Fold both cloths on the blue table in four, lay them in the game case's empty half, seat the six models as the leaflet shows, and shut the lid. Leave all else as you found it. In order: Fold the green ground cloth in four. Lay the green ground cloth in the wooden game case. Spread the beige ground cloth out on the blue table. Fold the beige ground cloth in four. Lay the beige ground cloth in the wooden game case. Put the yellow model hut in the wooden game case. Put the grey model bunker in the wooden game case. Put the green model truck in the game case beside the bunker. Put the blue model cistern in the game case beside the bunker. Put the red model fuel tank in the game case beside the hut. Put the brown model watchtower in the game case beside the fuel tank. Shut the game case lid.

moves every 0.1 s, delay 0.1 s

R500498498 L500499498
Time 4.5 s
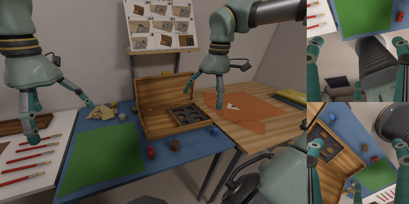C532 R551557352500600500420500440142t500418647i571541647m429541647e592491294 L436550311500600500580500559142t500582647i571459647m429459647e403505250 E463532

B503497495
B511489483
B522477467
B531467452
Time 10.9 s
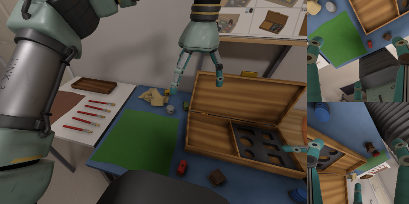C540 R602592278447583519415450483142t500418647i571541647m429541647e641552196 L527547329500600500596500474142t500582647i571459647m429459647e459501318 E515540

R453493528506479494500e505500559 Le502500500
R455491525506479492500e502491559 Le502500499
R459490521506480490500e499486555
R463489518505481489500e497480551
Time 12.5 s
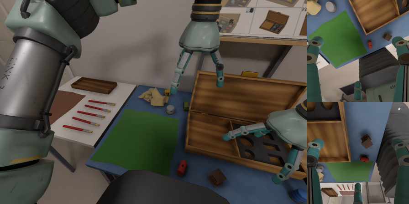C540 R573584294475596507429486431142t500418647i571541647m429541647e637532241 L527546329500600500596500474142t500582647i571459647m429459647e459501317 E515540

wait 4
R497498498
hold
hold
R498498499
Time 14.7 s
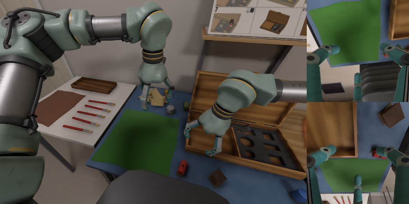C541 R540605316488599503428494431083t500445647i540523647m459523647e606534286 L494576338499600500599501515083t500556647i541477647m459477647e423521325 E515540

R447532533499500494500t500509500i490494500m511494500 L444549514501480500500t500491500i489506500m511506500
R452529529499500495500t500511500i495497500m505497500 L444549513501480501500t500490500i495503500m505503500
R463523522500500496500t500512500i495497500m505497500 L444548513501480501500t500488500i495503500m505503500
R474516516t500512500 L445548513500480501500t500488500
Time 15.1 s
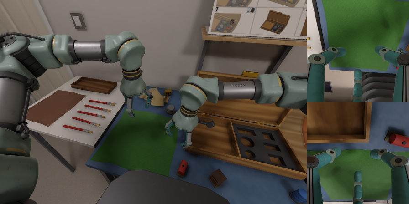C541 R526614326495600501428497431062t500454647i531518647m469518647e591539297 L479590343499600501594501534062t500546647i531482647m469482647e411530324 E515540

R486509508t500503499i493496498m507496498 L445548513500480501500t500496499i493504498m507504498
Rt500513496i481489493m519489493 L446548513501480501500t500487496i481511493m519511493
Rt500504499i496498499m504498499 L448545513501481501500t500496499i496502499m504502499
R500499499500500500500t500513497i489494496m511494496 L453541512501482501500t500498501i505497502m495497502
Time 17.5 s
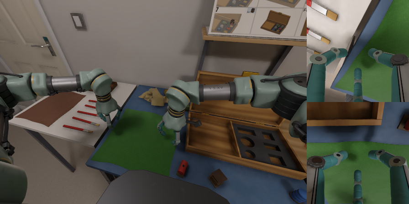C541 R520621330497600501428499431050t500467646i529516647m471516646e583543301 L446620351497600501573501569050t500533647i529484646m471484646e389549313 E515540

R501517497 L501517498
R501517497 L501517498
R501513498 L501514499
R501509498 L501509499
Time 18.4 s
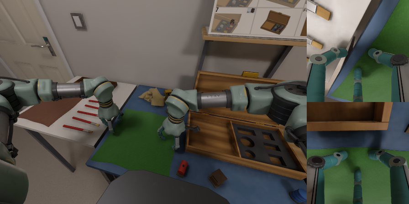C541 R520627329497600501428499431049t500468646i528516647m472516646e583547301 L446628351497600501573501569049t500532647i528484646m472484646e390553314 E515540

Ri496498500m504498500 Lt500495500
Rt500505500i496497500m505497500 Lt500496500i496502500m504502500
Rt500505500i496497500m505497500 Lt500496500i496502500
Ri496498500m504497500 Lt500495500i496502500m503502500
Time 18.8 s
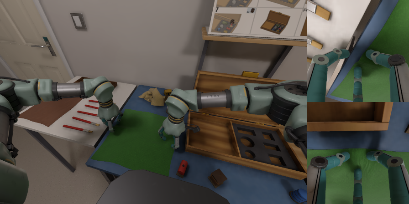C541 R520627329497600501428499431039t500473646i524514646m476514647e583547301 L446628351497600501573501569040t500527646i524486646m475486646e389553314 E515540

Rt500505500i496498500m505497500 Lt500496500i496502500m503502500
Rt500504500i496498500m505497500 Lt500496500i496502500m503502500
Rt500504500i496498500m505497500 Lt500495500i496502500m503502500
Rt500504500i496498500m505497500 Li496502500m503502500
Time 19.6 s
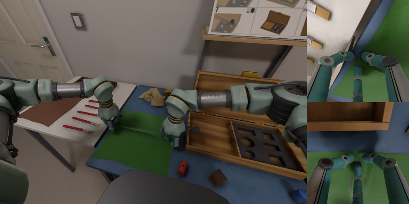C541 R520628329497600501428499431018t500483646i515510646m487507646e583547301 L446628351497600501573501569021t500517647i515491646m482490646e389553314 E515540

Rt500504500i497498500m504498500 Lt500495500i496503500m504502500
Rt500504500i496498500m505498500 Lt500495500i496503500
Rt500504500i496498500m504498500 Lt500495500i496503500m504502500
Rt500504500i496498500m504497500 Lt500495500i496502500m504502500
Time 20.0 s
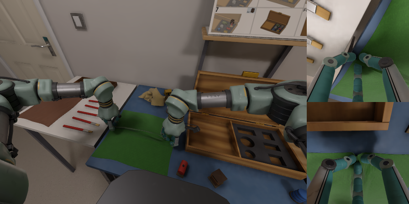C541 R520627329497600501428499431008t500489646i512507647m491505647e583547301 L446628351497600501573501569010t500511647i511494647m486492646e389553314 E515540

Rt500504500i496497500m505497499 Lt500495500i496502500m504502500
Rt500504500i495497500m506497499 Lt500495500i496502500m504502500
Rt500505500i494497499m506497499 Lt500494500i495503500m504503500
Rt500506500i499499499m503499499 Lt500494500i495503500m505503500
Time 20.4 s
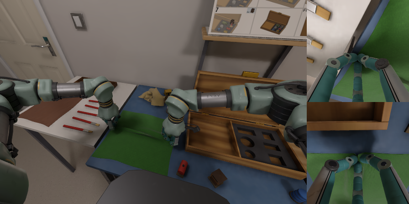C541 R520627329497600501428499431005t500491647i511507648m492504648e583547302 L446628351497600501573501569004t500507647i508496647m488493647e389553314 E515540

Rt500505498i493496497m508496496 Lt500494499i494503499m506503499
Rt500511494i484490491m516491490 Lt500496498m503502498
Rt500516490i477486485m523486484 Lt500489495i488507493m512507494
Rt500517489i475485483m525486482 Lt500483491i481511487m519511488
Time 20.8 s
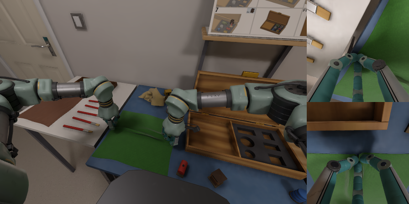C541 R520627329497600501428499431002t500493647i511507648m493503648e583547302 L446627351497600501573501569001t500505648i506496649m488493648e389553314 E515540

Lt500479487i476515481m524514483
Lm524514484
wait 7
R501497499 L500495499
R501491499 L500490499
R501483499 L500481499
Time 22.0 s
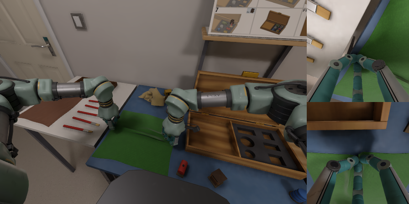C541 R520627329497600501428498431000t500494646i510507648m495503647e583547302 L446627351497600501573501569000t500503648i505495648m489493648e390553314 E515540

R501475499 L500474499
R501469498 L500469498
R501469498 L501468498
R501477499 L501476498
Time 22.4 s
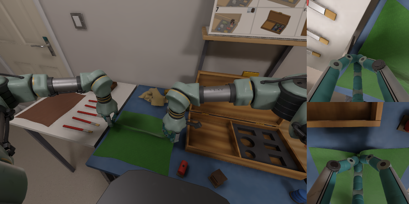C541 R520619329497600501428499431000t500494646i510507648m495503647e584543301 L446620351497600501573501569000t500503648i505495648m489493648e389549313 E515540

R501486499 L501486499
hold
hold
hold
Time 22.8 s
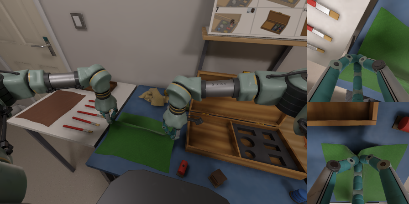C541 R520615329497600501428499431000t500494646i510507648m495503647e584539300 L446615351497600501573501569000t500503648i505495648m489493648e389547313 E515540

hold
R502495503 L501494503
R504490510 L503489509
R507481521500500499500 L506480520500499500500
R510473531 L508472530500499499500
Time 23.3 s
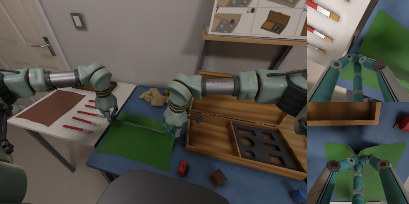C541 R521613332497600501428499431000t500494646i510507648m495503647e584538300 L447613354497600501572501569000t500503648i505495648m489493648e390546314 E515540

R513465540500499498500 L510464538499499498500
R514459545499499498500 L511459543
R514455545 L512455543
R513452542500500498500 L511451541500500499500
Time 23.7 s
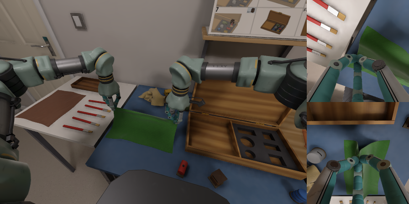C541 R524603344499600500428499430000t500494646i510507648m495503647e580533300 L450603365499600500572501570000t500504648i505495648m489493648e396542317 E515540

R512448538 L510448536
R511447532 L509447532501499499500
R509454525 L507454525
R507465517500499500500 L505465517
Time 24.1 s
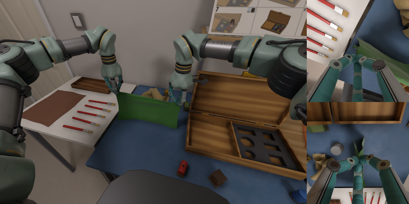C541 R528586357500600500428500431000t500494646i510507648m495503647e570524300 L453586378501600500571500570000t500504648i505495648m489493648e409531322 E515540

R504485507 L502485507
R501504498 L500504498
R498522487 L497521487
R496533478 L494532479
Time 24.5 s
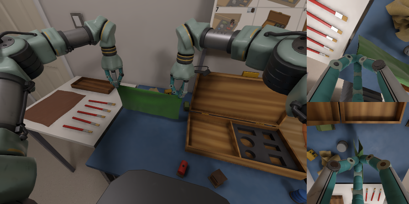C541 R528583359500600500429500430000t500494646i510507648m495503647e567523300 L454583379501600500571499570000t500504648i505495648m489493648e411529323 E515540

R493539468 L491538468
R491542460 L489541460
R489543453 L487542453
R488544448 L487543448
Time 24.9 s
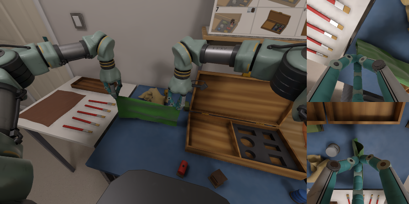C541 R526595350500600500429500430000t500494646i510507648m495503647e574527300 L451595370500600500571500570000t500504648i505495648m489493648e403535320 E515540

R487544445 L486544446
R487543444 L486543445
R487542444 L486541445
R487539445 L486539446
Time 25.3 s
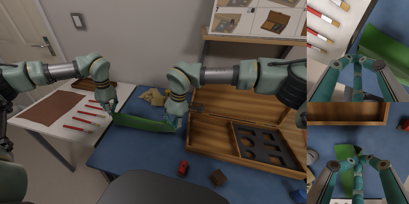C541 R522609334501600500429501430000t500494646i510507648m495503647e580533300 L447609355500600501571499570000t500504648i505495648m489493648e391543314 E515540

R488534448 L487534448
R489529451 L488529452
R490524456 L489523456
R491519461t500516491i476485484 L490518461t500481488i478515482m523514484
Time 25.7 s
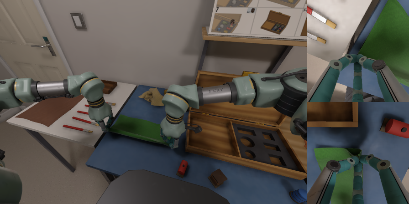C541 R518619319501600500429501430000t500494646i510507648m495503647e582539301 L443619340500600501571499570000t500504648i505495648m489493648e382550307 E515540

R493514469t500508494i484490489m514492489 L492513469t500490492i486510488m516509489
R496509476t500493499i499499496m497502497 L494509478t500508498i503500496m501501496
R498506485t500483500i510505498m485509499 L497505486t500515499i515493499m490495499
Rt500481501i513507499m483511500 Lt500519499i518491500m488492500
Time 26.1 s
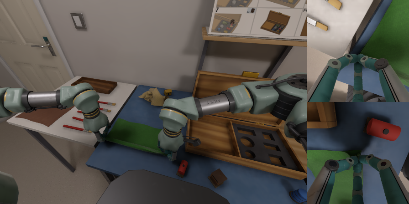C541 R515624311500600500429501430003t500491645i510506646m493503646e581543302 L440624331500600501571499570002t500508646i506496646m489495646e377553302 E515540

Rt500486501m485510501 Lt500517500
R500499497t500495500i506503501m493505501 Lt500509500i507496501m495496501
Rm498501501 Lt500503500m499499500
hold
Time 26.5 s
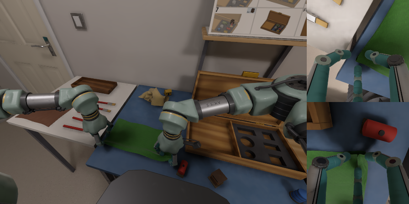C541 R515625309500600500429500430035t500474646i522513646m478513646e581544302 L440624330500600500571500570035t500526646i522488647m478487647e377553301 E515540

Lt500499500
hold
R500495499 L501495498
R499490499t500496500i504502500m496502499 L501491499t500505500i504498499m496498500
R493484500501503500500t500492500i507504500m493504499 L505485501500499500500t500508500i507496499m493496500
R484481501500507500500 L511482505500497500500i506496500
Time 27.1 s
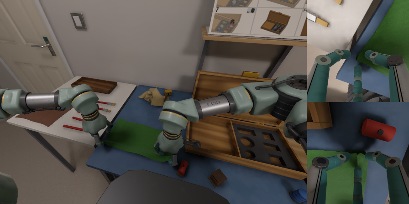C541 R515624309500600500429500430036t500474646i522513646m478513647e581543302 L440624330500600500571500570035t500526646i522487647m478487646e377553301 E515540

R468483504500513500500m496503500 L522482511500493500500
R454487506500518500500t500499500 L533484517500490500500
R441494508500523500500 L544489524500486500500
R433498509500526500500 L552495528500483500500e547494543
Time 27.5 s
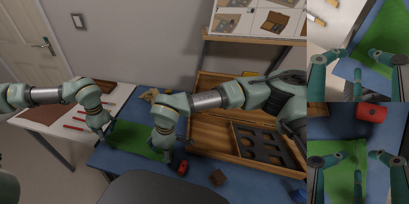C541 R507619311501600500421500438050t500467646i529516646m472516646e574541304 L445619333500600500567499574049t500533646i528483647m472483646e381551306 E515540

R433501509500526500500 L558498531501482500500e553498544
R437501508501524500500 L560500532501481500500e555501541
R450501506501519501500 L562500533501481499500
R464501504501514501500 L561501532501481499500
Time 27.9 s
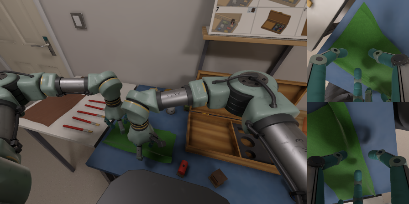C541 R486618314501600499407501462050t500467646i529516646m472517646e554544306 L462618342500600500552500586050t500533646i528483647m471483646e397550319 E515540

R480500502 L557500530501482499500
R491499500 L550500526501484499500
L539500519501488500500
L527500513501491500500
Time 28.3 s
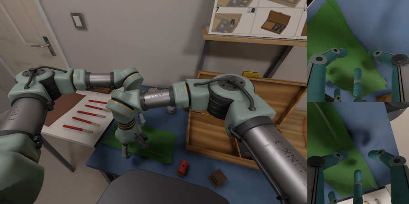C541 R477619315501600500403501474050t500467646i529516646m472517646e545546306 L480618353501600501534499594050t500533646i528483647m471483646e414551328 E515540

L516499507
hold
hold
hold
